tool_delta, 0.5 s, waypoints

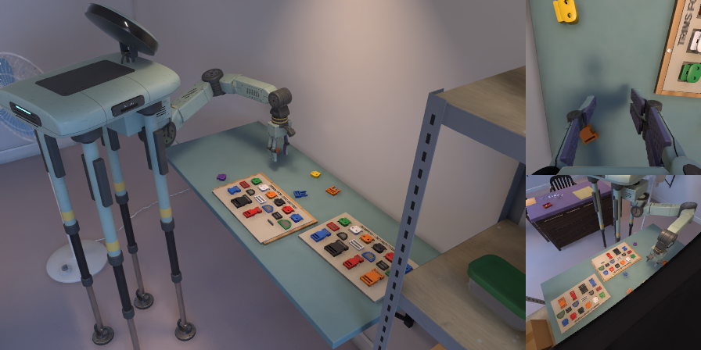R 69 975 1624, 1 100 -1, -79 0 -61, 56. Base. Camera 1042, 0 55 83, 100 0 0

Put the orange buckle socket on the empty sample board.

R393440521501499435500
